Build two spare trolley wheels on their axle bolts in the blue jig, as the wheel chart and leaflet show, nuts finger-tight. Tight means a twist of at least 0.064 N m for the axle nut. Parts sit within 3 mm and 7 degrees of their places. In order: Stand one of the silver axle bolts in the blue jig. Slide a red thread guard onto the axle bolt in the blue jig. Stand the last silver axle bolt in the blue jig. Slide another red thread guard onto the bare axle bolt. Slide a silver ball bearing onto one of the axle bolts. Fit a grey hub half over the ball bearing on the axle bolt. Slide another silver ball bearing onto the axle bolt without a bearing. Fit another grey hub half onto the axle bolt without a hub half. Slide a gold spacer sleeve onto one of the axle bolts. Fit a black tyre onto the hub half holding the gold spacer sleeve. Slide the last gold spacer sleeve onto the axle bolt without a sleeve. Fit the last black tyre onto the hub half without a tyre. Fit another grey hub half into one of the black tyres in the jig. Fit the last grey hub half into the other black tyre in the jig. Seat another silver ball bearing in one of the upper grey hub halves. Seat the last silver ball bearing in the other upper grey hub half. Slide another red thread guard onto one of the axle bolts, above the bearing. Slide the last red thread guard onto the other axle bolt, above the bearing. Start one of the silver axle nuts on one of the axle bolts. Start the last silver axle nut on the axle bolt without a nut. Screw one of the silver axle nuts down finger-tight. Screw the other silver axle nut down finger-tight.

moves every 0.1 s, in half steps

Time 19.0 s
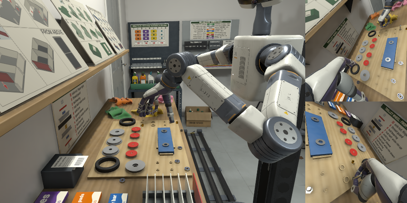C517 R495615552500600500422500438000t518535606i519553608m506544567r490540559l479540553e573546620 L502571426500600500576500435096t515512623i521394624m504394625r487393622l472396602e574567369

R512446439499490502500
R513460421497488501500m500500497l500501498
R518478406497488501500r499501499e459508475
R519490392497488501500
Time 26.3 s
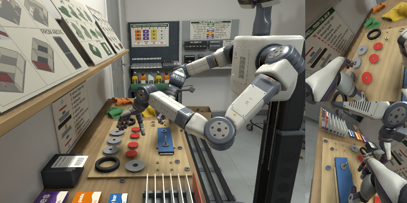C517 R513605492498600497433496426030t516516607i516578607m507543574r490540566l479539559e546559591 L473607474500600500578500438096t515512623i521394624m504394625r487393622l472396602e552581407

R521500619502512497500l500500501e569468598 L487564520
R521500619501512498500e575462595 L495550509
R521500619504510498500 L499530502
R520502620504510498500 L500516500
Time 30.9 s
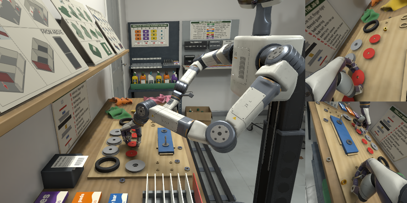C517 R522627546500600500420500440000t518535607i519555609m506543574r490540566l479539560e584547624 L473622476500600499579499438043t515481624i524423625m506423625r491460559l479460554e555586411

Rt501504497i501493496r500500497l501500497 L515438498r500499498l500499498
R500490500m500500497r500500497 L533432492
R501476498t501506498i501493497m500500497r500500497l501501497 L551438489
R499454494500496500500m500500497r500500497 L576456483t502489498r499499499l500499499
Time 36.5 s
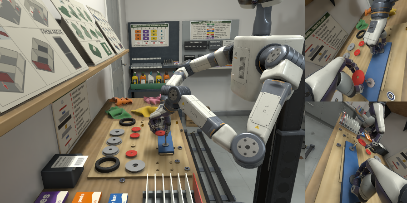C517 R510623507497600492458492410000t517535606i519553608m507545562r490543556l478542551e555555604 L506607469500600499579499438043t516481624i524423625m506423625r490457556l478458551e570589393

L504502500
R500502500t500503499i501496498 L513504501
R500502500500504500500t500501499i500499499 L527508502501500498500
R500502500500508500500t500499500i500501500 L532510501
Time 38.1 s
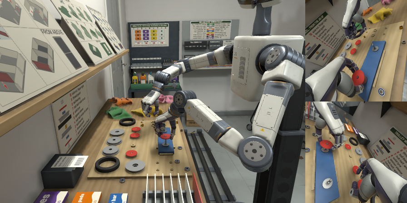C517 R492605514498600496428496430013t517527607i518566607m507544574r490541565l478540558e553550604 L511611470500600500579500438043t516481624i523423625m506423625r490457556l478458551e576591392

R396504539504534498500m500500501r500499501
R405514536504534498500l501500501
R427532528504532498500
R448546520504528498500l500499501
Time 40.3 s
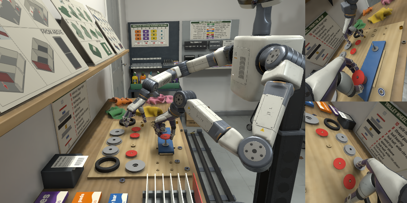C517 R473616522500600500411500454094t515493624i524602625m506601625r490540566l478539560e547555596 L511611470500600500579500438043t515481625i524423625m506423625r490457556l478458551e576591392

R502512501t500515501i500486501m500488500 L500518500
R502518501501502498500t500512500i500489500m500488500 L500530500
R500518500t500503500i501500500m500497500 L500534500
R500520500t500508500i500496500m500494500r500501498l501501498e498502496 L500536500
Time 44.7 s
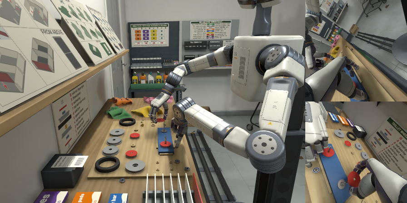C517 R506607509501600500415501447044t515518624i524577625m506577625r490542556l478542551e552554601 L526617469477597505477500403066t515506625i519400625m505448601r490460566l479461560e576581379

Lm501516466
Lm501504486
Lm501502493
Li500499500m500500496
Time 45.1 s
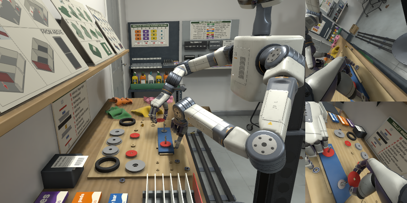C517 R506607509501600500415501447044t515518624i524577625m506577625r490542556l478542551e552554601 L526617469477597505477500403071t515512623i515395623m506457577r490460566l479461560e576581379

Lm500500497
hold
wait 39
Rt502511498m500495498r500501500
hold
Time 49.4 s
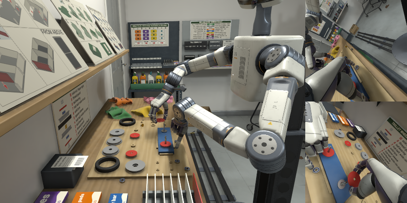C517 R506607509501600500415501447044t516518624i524577625m506576625r490542556l478542551e552554601 L526617469477597505477500403071t515512623i515394623m506456574r490460566l479461560e576581379

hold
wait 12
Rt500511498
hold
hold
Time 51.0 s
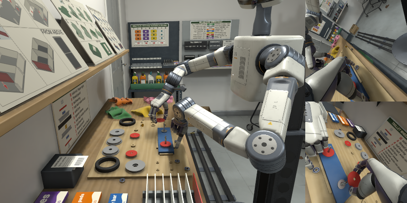C517 R506607509501600500415501447044t516518624i524577625m507576624r490543556l478542551e552554601 L526617469477597505477500403071t515512623i515394623m506456574r490460566l479461560e576581379

hold
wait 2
R506502499 L500488500
R514504497501500503500 L502472501t500490502i500510502
R526506495 L500450507500496500500t501484500i500518498
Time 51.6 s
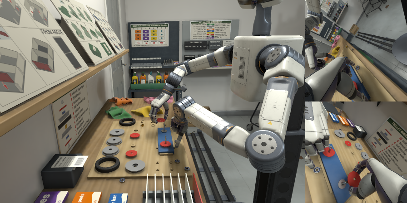C517 R507607509500600500415500447044t516518624i524577625m507576624r490543556l478542551e552554601 L526615469477597505477500403068t515510623i515397624m506456574r490460566l479461560e575581379

R533508492501498503500 L499440521500490500500t500484497i500516496
R528512493 L495448551499486502500t500489492i500514486
R514512497 L492472575499484502500t501488485i501509487
R504510500 L491512576500482500500t501492488i500504492
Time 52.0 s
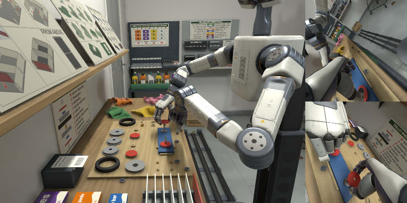C517 R512609507499600501416500446044t516518624i524577625m507576624r490543556l478542551e553556602 L525606477476597503485499401036t516490616i515420612m506456574r490460566l479461560e569581384

R499508502 L492544559500482500500t500495491i500502495
R497506501 L497560531500486500500t499498499i500502500m500500499l500500499
R498504499 L500556512t500499498i501501498m501500500l500500499
L500538500t500500499i500500499m501500500l500499500
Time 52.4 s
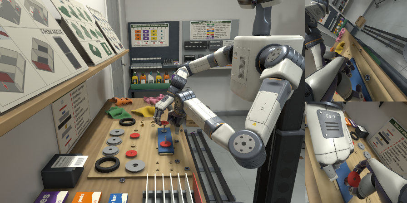C517 R511610508499600501416500446044t516518624i524577625m507576624r490543556l478542551e553557602 L524615485476597501494499400030t516484608i516422609m506456574r490460566l479461559e569587391

R500504500 L500520500500498500500m500500501l500500501
R500504500 Lm499500500
R500504500
hold
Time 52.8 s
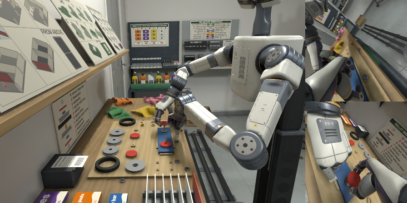C517 R511611508499600500416500446044t516518624i524577625m507576624r490543556l478542551e554557601 L524618485476597500495499400030t516485607i516422608m506456574r490460566l479461560e570588391

hold
hold
R500510500 L501508498t501495499i501505500
R500520500 L501518498
R500530500 L501532498502502501500i501505500
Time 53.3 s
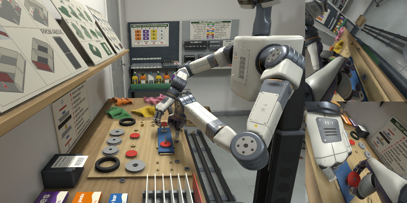C517 R511613508499600500416500446044t516518624i524577625m507576624r490543556l478542551e554558601 L524619484476597500495499400025t516481606i517425608m506456574r490460566l479461560e571588391

R500532500 L500538500t500497500i500504500
R500534500t499511498e504510498 L500538500t500501500i500501499
R500532500e504508498 L500532500t500499500i500503499m500500499r500500499l500500499
R500524500e502508497 L500526500t500498500i500501500m501500500r500500501
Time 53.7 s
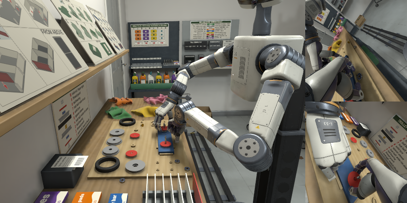C517 R511619508499600501416500446044t514518624i524577625m507576624r490543556l478542551e555560601 L524626484475597501494500400022t516480606i517429607m506456574r490460566l479461560e573589391

R500512500499502502500t501509499i500496500m500497500e503506499 L500522500t500499500i500502500r499500500
R500502500499504502500t501503500i500499500m500499500 L500514500t500496500i500504501m500500501r500500501
R500500500500508500500t501499500i500501500m500501500 L500508500t501491500i501505500
R500498500t500497500i500503500m500503500 Lt500497499i500502499m500500499r500500499
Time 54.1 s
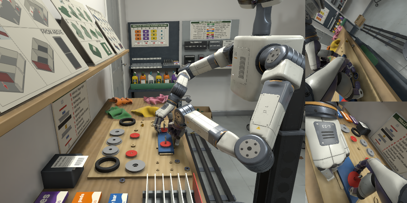C517 R511621508499600500415499448045t514517624i524578625m507577625r490543556l478542551e555561600 L524629484475597501494500400017t516476606i517432608m506456574r490460566l479461559e574590391

R501496498t500499500i500501500m500500499 Lt501496498i501504498m500500497r500500497l501499498
R500486500t500498500i500502500m500502500 Lt501497498i501505498
R498476499t500489500i500510500m500511500r500499502l500498503 Lm500500497r500500497l501500497
R492458498t500478500i499519500m500522501r500498506l500499503 Lt500499502i500502502m500500502r500500502l500501502
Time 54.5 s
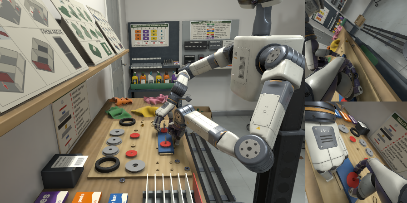C517 R511619507499600500414499450050t515515624i524580625m507580625r490543556l478542551e554561600 L524629484475597502494500400008t518470604i518437606m506456572r490460564l479460557e574590391

R484446495500498500500i499517500r500499505l501498506 Lt499502502i499499502
R467440492500496500500i500510500l501500503 Lt500499500i500501500m500500501r500499501l500500501
R450444486r500500502l500500503 L500500500t500496498i500504498m500500497r500500497l500500497
R426460478500496500500i500501500r500500502l500500502 L500490500i501504498r500500497l501500497
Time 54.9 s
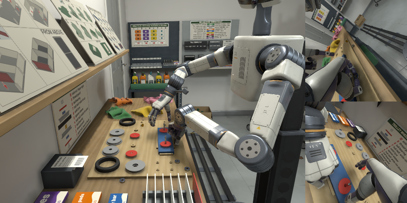C517 R506608506499600500415499448092t514493624i524600626m507600625r490541562l478540556e551556599 L524629484475597501494500400007t517470605i518437607m506457572r490460564l479461558e574590391

R410476475501496498500r500500502e457478459 L500478500500498500500t501495499i501506499m500500497r500500497l501499497
R397490470500494500500r500500502e455482451 L496458502500492500500t501495499m500500497r500500497l501499498
R391496468500494500500l501500501e455486444 L496444507500484500500t501494498i501506498m500500497l500500498
R389500467r500500501e457492436 L491438515500474500500t500493497m500500497r500500497l500500498
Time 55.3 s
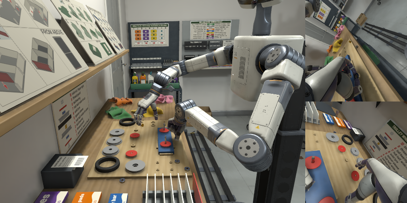C517 R487605500500600501416500445092t514493624i524600626m507600625r490541565l478540558e542553590 L524622485475597500499500400007t518469607i518438608m506457568r490460560l479460554e573589391

R388498469498496499500r500499501e458494430 L486440522500466500500i501506497m500500497l500500498
R388498469497496501500l500499501e459490426 L480448532500462500500m500500497r500499497l500499498
R385500469499494502500r500499501 L474454538500460500500
R389506470 L467464546500460500500m500499498l500499499
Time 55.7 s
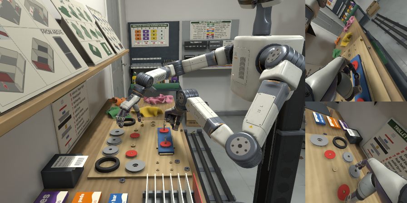C517 R468604495501600500418500443092t514493624i524600626m507600625r490540566l479539559e534551575 L521613489476597495519500402006t518469607i518438608m506457565r491459558l479460552e569591399

R400514472500496500500 L464474551500460500500r499499499l500499499
R423532476499496502500 L460484558500462500500
R446546485499496502500 L460490562499464502500
R469552493 L463496557499470502500r500498499
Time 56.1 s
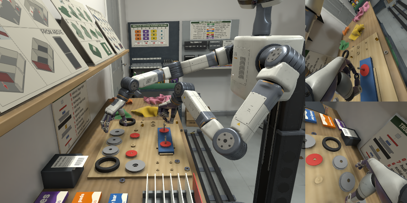C517 R451608490501600500420500440092t514493624i524600626m507600625r490540566l478539560e530552559 L514608499478597489544500410007t518469607i518438608m506456563r490458556l478459551e563593415

R485548498 L471498548499476502500
R496532500 L481500528500486500500
R498516499 L490500513502492501500
R500504500502500501500
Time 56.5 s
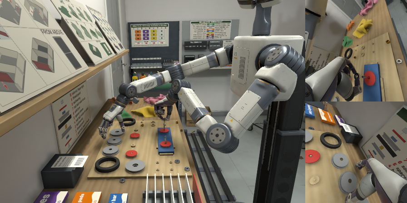C517 R447616489500600499420500440092t514493624i524600626m507600625r490540566l478539560e530555555 L509608507480597486557500418007t518469607i518438608m506456563r490457556l478459551e561593424

hold
hold
hold
R500502500
hold
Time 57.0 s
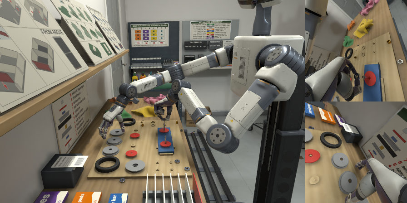C517 R447616489500600500420500440092t514493624i524600626m507600625r490540566l478539560e530555554 L509608507480597486557500418007t518469607i518438608m506456563r490457556l478459551e561594424

hold
hold
R500508500 L502504501499500497500
R500518500500498500500 L504508500499500494500
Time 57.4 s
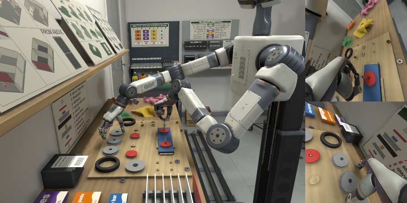C517 R447617489500600500420500440092t514493624i524600626m507600625r490540566l478539560e530555554 L509609507480597486557500418007t518469607i518438608m506456563r490457556l478459551e561594424

R500530500 L506512501498500492500
R500534500 L507516500497500489500
R500532500 L506516501498500492500
R500526500t501507500i500495500m500494500 L504516500499500494500
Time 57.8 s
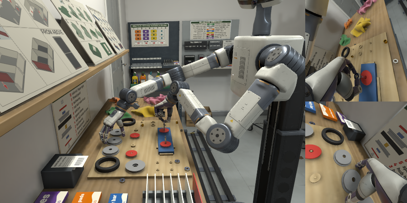C517 R448623489500600500421500439092t515494624i524600626m507600625r490540566l478539560e531558552 L510611507486598485557495418007t518469607i518438608m506456563r490457556l478459551e561594425

R500514500t501513500i500488500m500488500 L500512500
R500508500t500512500m500488500 L497508501
Rt500505500i500490500m500490500 L496504500
Rt500505500i500496500m500495500 L494504501
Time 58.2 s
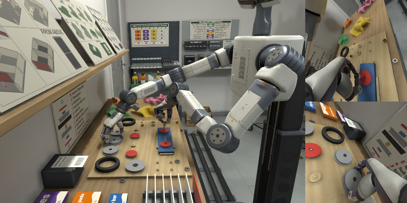C517 R447624489500600500421500439067t515505624i524587626m507587625r490540566l478539560e531559551 L510613507487598484557495418007t518469607i518438608m506456563r490457556l478459551e561594425

Rt500501500i500496500m499500500 L497504501
Rt500505500i500501500m500499500
Rt500510500i500499500m500497499r500501498l501500498 L502504501
R500498500t500514500i500496500m500494499r500500497
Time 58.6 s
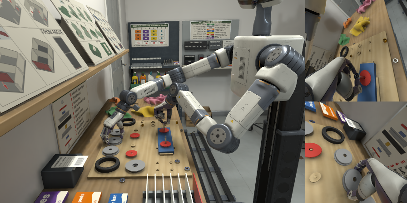C517 R448624489500600500421500439065t515507624i524587626m506587625r490540565l479539559e531559551 L510614507487598485557495418007t518469607i518438608m506456563r490457556l478459551e561594425

R500492500r500500497l501500497
R500480500i499494500m500492500r500500497
R500462500r500500497l501500497e492478514 L501500498
R500444500m500492499r500500497e492470521
